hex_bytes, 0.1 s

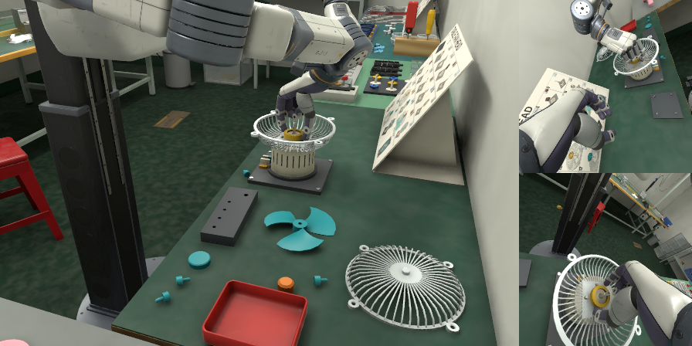R 75 357 845, 0 100 0, -66 0 75, 31, tips 15 15 124, 15 78 125, 6 44 74, -10 40 66, -21 39 60. L 186 268 1077, 0 100 0, -19 0 98, 24, tips 15 -27 124, 24 -66 126, 7 -67 125, -10 -41 66, -21 -39 60. Base. Camera 459, 0 48 88, 100 0 0

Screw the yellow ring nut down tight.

800800800800800800B6D7FE8328007EE7CD800800800800800800800800800800800800800800800800BE5800800800800800800800800800800800800800800800800800800
